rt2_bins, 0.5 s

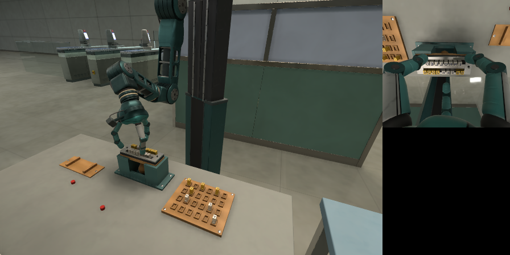R 344 184 145, 0 0 -100, 1 -100 0, 85, tips 0 -51 152, 44 25 153, -44 25 153. Base. Camera 526 756 486, -53 -73 -43, -81 58 2

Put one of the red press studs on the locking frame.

0 163 145 123 128 128 130 170 128 143 128 115 121 128 142 121 128 128 128 128
